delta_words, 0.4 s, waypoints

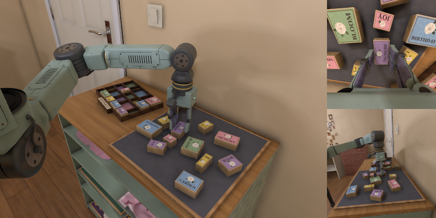R 59 450 606, 0 100 0, -86 0 51, 37. Base. Camera 494, 0 53 84, 100 0 0

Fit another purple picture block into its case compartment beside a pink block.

R left 2 up 31 away 4 ccw 1 close 10 B500500500
